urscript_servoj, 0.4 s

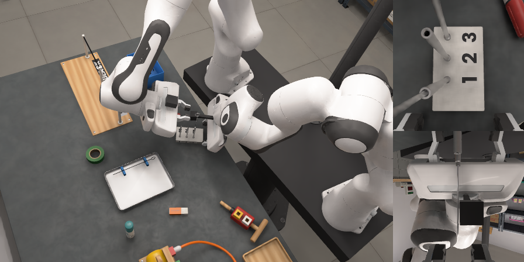R joints -4 16 9 128 42 103 26, 394 -179 171, -77 59 -22, -61 -79 0, 26. L joints 37 26 21 128 -86 17 98, 321 -140 35, 36 -27 -89, -61 -79 0, 72. Camera 881 367 1209, -38 -38 -84, -80 58 10
servoj([-0.0730, 0.2722, 0.1647, 2.2393, 0.7261, 1.7935, 0.4536]) # right
rq_move(173) # right
servoj([0.6404, 0.4492, 0.3705, 2.2384, -1.4990, 0.2897, 1.7140]) # left
rq_move(26) # left

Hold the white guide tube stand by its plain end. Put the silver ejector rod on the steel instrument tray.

servoj([-0.0521, 0.2416, 0.1829, 2.3055, 0.7564, 1.7504, 0.4442]) # right
servoj([0.6510, 0.5102, 0.3499, 2.1896, -1.5666, 0.2835, 1.7664]) # left
rq_move(153) # left
